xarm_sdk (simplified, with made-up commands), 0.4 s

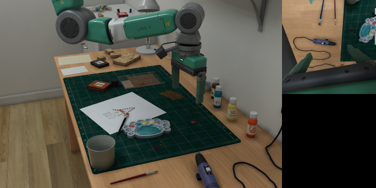R 344 -281 328, 0 0 -100, -18 98 0, 110. Camera -75 -1116 775, 28 85 -44, 95 -32 -2
arm.set_servo_cartesian([343.9, -281.0, 328.1, -179.8, 0.2, -169.4])
arm.set_gripper_position(850)

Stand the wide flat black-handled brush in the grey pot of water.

arm.set_servo_cartesian([309.8, -195.4, 285.0, -179.8, -0.2, -158.6])
